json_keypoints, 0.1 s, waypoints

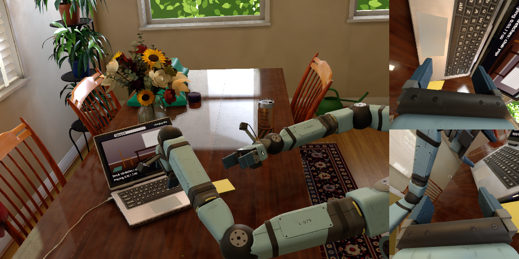R 555 387 898, 8 99 -7, 89 -10 -44, 94. L 684 576 877, 34 -6 -94, 92 -17 34, 84. Camera -342 1194 1606, 73 -53 -43, -61 -79 -6
{"right": {"points": [545.6, 267.8, 906.4, 504.2, 392.9, 923.1, 605.9, 381.4, 873.0]}, "left": {"points": [643.8, 582.7, 989.2, 732.6, 566.8, 894.5, 636.4, 584.2, 858.6]}}

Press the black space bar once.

{"right": {"points": [546.3, 268.1, 907.1, 504.3, 393.2, 923.0, 606.5, 381.7, 873.6]}, "left": {"points": [625.8, 591.7, 1004.8, 719.2, 575.1, 912.3, 615.3, 593.5, 872.7]}}
